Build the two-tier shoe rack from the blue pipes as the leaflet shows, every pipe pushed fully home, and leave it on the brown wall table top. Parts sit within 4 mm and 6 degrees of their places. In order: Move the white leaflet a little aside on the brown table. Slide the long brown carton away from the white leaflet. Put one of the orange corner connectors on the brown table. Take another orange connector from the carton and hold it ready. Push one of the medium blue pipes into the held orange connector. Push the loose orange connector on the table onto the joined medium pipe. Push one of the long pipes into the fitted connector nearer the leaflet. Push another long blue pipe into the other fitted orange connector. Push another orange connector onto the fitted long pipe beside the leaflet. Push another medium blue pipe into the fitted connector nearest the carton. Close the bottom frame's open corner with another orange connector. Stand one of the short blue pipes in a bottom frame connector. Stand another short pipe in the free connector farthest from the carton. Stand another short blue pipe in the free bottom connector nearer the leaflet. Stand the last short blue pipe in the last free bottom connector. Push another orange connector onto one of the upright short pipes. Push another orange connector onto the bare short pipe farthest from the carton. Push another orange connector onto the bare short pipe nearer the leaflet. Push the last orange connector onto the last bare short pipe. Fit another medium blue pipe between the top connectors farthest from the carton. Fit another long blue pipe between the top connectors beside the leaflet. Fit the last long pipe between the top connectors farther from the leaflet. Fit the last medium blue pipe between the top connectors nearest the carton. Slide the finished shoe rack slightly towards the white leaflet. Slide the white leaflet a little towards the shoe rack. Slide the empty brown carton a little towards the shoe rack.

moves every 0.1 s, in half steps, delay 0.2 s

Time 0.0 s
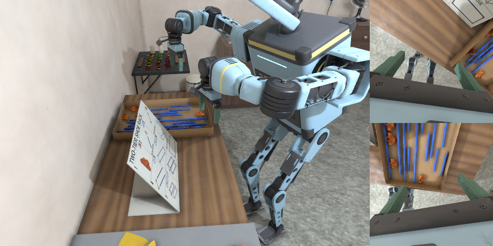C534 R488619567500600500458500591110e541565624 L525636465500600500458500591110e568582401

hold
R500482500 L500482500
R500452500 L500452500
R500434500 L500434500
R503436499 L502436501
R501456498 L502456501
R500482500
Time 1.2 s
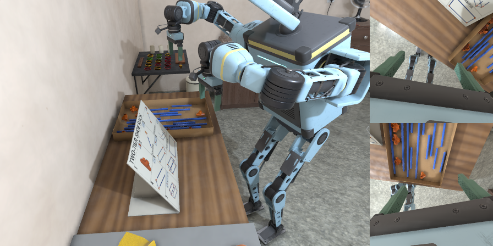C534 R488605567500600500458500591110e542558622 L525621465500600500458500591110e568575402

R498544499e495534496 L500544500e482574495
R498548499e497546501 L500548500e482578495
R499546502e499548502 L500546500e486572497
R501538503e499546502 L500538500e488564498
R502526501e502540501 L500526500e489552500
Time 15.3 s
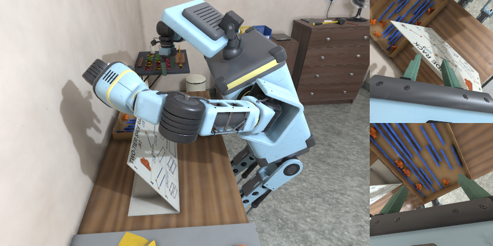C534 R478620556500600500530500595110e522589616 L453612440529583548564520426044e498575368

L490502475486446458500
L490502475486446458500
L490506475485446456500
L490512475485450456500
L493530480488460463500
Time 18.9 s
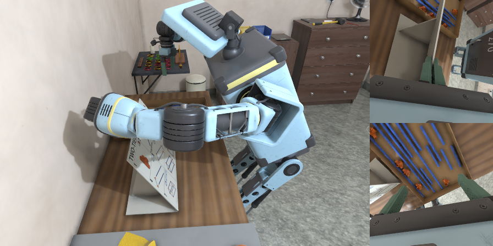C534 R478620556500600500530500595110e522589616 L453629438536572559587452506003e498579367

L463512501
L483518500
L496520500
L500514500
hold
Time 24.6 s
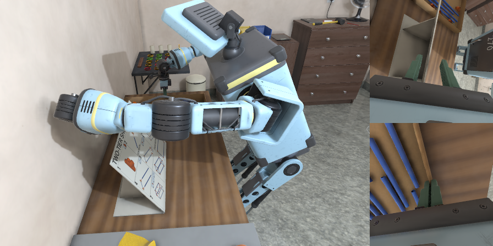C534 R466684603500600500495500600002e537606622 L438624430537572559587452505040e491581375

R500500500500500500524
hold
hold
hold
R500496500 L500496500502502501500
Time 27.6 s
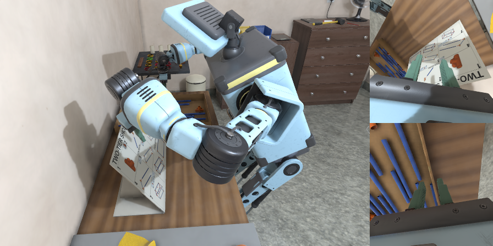C534 R466673603500600500495500600026e540604623 L471617407516595526419527448040e520586344

L529500479497568518500e522504487
L529500479497568518500e525506486
L529502481497568518500
L529502479496568516500
L529500479495568513500
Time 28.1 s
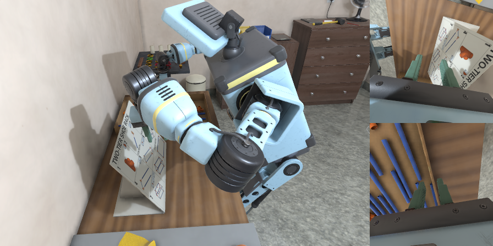C534 R466673603500600500495500600026e540605623 L480617401509598516401508509040e527588340

L529502479493570512500
L529502479493570512500
L529502479492570510500e526506489
L527504480493568508500e527500491
L524510483493558506500e525506490
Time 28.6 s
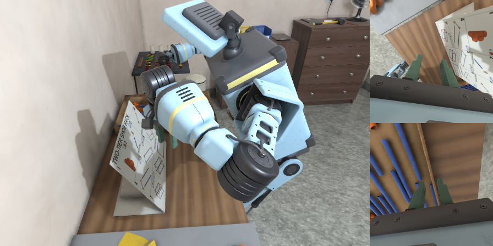C534 R466673603500600500495500600026e540604623 L488618395504600506427498569040e534590337

L520514486493546506500
L512510492495526502500
L503504497498508499500
hold
L500500500500500500500
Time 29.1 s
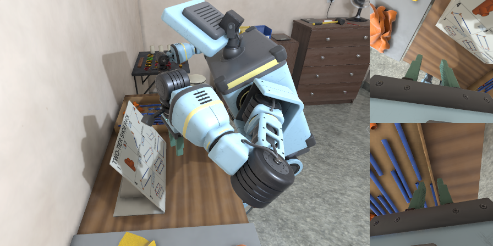C534 R466673603500600500495500600026e540604623 L493620392500600500461500592040e538592335

L500500500
B500497500
B499491500
B499485500
R500502504 B499480499
B499476499
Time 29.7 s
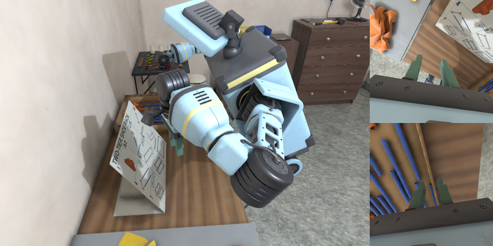C534 R466672605500600500495500600026e540604626 L493620394500600500462500592040e538592339

B499472499
B499468500
B499466500
B499465499
B499465499
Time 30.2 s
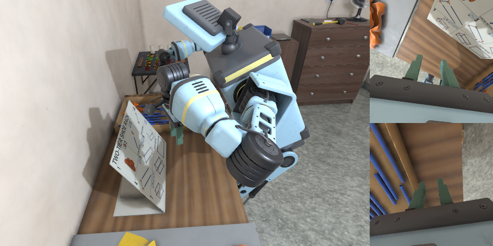C534 R466672621500600500496500600026e540604642 L493620409500600500462500592040e538592355

B499466499
B499468499
B499471499
B499475500
B499480500
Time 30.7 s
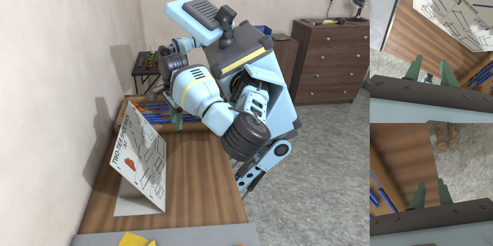C534 R466673641500600500496500600026e540604661 L492620429500600500462500593040e537592374

B499485500
B499490500
hold
hold
hold
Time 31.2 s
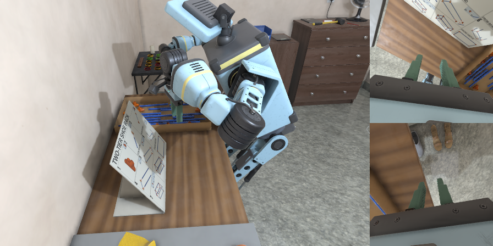C534 R466673650500600500496500600026e541604668 L492620438500600500462500593040e537592381

R503484471494506500497 L496514522500490500484
R505470442487512499500 L489528551500480500500
R504460422484516498500 L486540570500474500500
R503452409482518497500 L484548580500470500500
R506448402480518497500 L483550583500468500500e425492538
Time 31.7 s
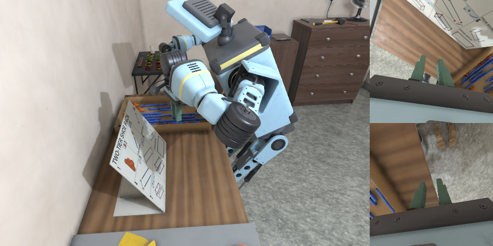C534 R467668641500600494502506600023e540604668 L491624444500600500453500588024e529591384

R508448402479520494500 L483550583502466501500e428492543
R507448404479520494500 L483548583502466501500
R508448402479518494500 L483548583502468501500
R508448402479518494500 L482550585501468503500
R505448403479518492500e469488492 L482550585501466503500
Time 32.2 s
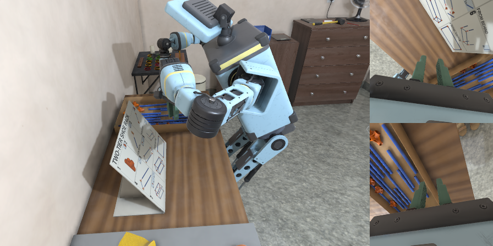C534 R469654614501597476521524595023e534603667 L486638467501600500428501569024e508591396

R505448403479518492500e466484489 L483550583502466501500
R508446402479518492500 L481550583502466501500
R508446402480518490500 L481548583502466501500
R505446403480518490500 L483548583500468500500e449516583
R505446403478518489500 L482550585500468500500
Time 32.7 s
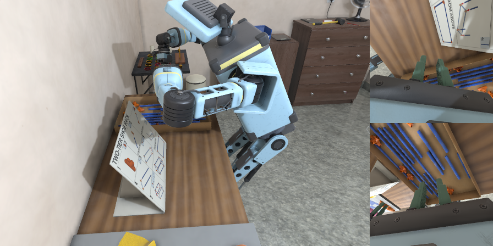C534 R471641590502591460537537585023e527600664 L482651488500600500411500546024e493594412

R509448405478516489500 L482550585501466503500
R509446405479516488500 L483550583501466503500
R507446404479516488500e452480469 L482548581502468501500
R505446403479514488500e452476464 L482548574502470501500
R506448408481514488500e455480466 L486550563502474501500
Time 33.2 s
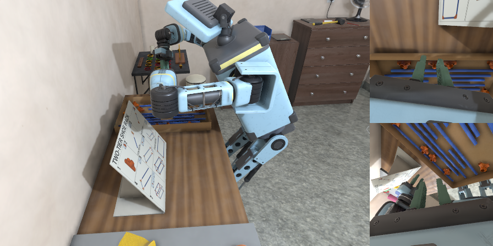C534 R473626563503582443555546570023e513597657 L478664512500600499401500516024e481601435

R506456423483512489500e461484468 L490548537501484503500
R505466442487510490500 L495544513
R502480468 L499526504500500500500
L497508501
hold
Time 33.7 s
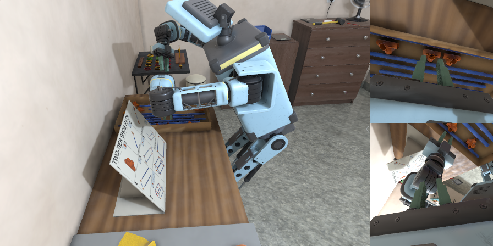C534 R474613540504571430568549554023e501591648 L475678525500600500400500497024e479609450

hold
hold
hold
L499514502500496500500
L499528504500494500500
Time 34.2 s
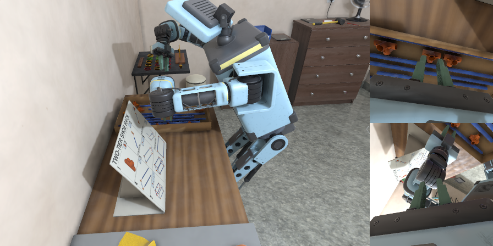C534 R474612540503571430568550554023e501591648 L475679526500600500400500497024e479610450

L499528504
L497522501
L499518502
L500516500500498500500
L500510500
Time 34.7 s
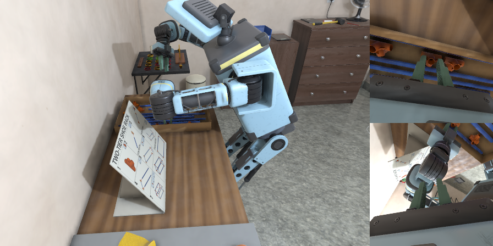C534 R474612540503571430568550554023e501592648 L475685526500600500400500495024e479613451

hold
hold
L500500500500500500476
hold
hold
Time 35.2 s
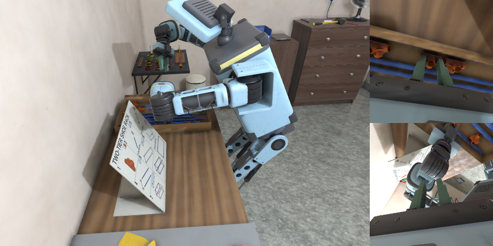C534 R474612540503571430568550554023e501591648 L475687526500600500400500494023e479614451

hold
hold
L503508499
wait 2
L503484499500502500500
L503460499502504501500
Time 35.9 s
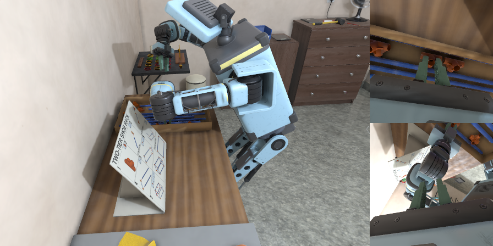C534 R474613540503571430568550554023e501592648 L474686526500600500400500494015e479614451

L499442497506512500500
L498442493513526501500
L494444489522544504500e508472445
L495448485527558508500
L495450485530564512500
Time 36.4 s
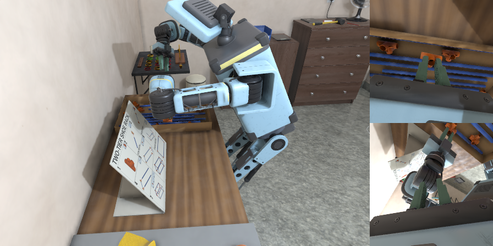C534 R474613540503571430568550554023e501592648 L474672525499599510401498514015e480607443

R499504497 L495454485530564516500
R495522492 L494454483531562520500
R489546485 L494454483532562523500
R485566477499500502500 L493454484530560527500
R481576471 L495454485529558531500
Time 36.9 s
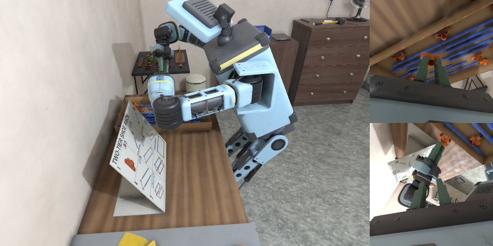C534 R473618538503571430568550554023e500594647 L472658520498592540428471563015e487607422

R484572470e479522481 L495454485529556535500e537508444
R487564472 L494454483530554538500e540508447
R494548472 L494454483528550539500
R499534474 L497460486524542537500
R499518485 L498476493515526523500
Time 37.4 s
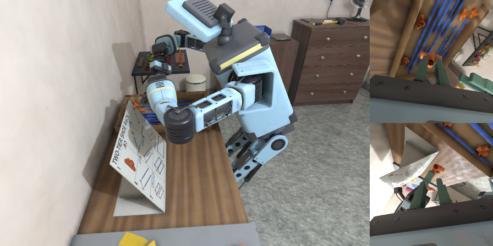C534 R470635530503571429568551554023e494600642 L471645516497576565482435574015e497610407

L499492497
hold
R500500500
hold
hold
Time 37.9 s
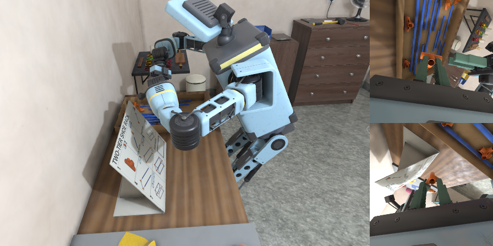C534 R469638528503571429568551553023e493601640 L470642515498571571497429571015e500611405

R502512488
R505522476
R506524474
R504520478
R503516482
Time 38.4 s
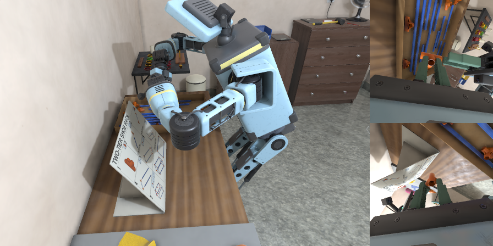C534 R470641524503571429568551553023e490602637 L470642515498571571497429571015e499611405

R501514486
hold
R499502497
R500500500
R500500500500498500477
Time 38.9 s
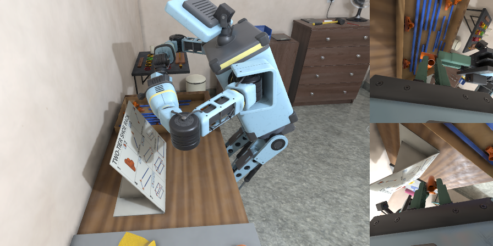C534 R471644521503571429568551553023e489603635 L470642515498571571497429571015e499611405

hold
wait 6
R501500503
hold
hold
hold
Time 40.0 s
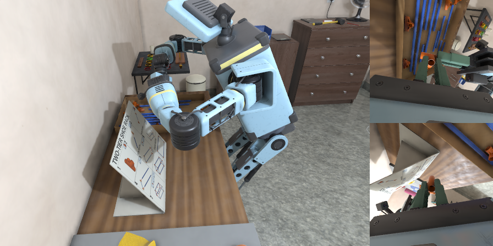C534 R471644521503571429567551554015e489604635 L471642515498571571497429571015e499611405

L498500499502500501511
hold
R500500500
hold
R499498502 L501492492
R500492506 L502480479
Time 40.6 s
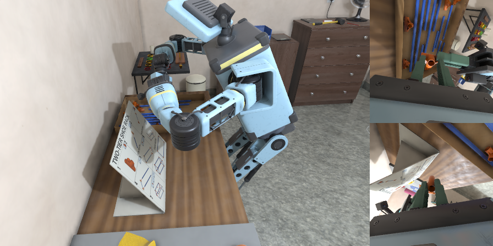C534 R471644521503571429567551554015e489604635 L470642515498570571497429570026e500612404

R501490509 L503470471
L503468469
L503476475
L501488487
hold
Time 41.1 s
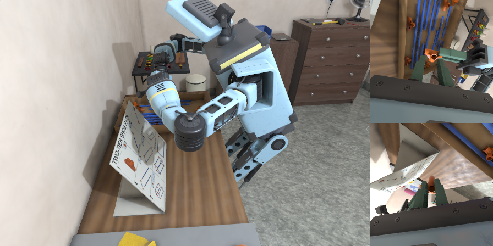C534 R471643522503571429567551554015e489603636 L471636508497570571497429570026e504609400

hold
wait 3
B499501500
B498503500
B497507500
B496510500
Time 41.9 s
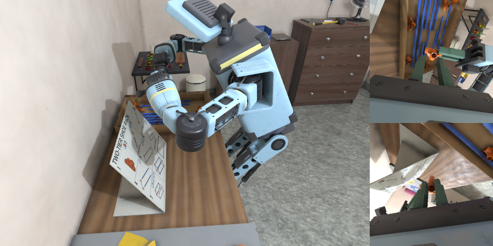C534 R471643522503571429567551554015e490603635 L471635508498570571497429570026e504609399

B495513500
B493515500
B492518499
B491521499
B490523500
